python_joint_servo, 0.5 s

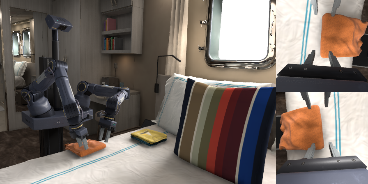R joints -23 64 -37 76 -141 -54 65, 568 -105 65, -2 31 -95, 100 6 0, 46. L joints 26 83 70 80 -81 72 -36, 557 38 64, 2 -31 -95, -100 -6 0, 46. Torso joints 417. Base. Camera 1556 -658 548, -71 69 -15, 70 72 3
right.servo_j([-0.397, 1.110, -0.643, 1.334, -2.462, -0.938, 1.133])
right.gripper.move(0.046)
left.servo_j([0.457, 1.449, 1.215, 1.389, -1.418, 1.261, -0.627])
left.gripper.move(0.046)
torso.move(0.417)
base.move(0.000, 0.000, 0.000)

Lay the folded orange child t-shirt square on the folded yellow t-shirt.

right.servo_j([-0.377, 1.176, -0.619, 1.320, -2.430, -0.886, 1.113])
left.servo_j([0.448, 1.497, 1.165, 1.366, -1.449, 1.205, -0.631])
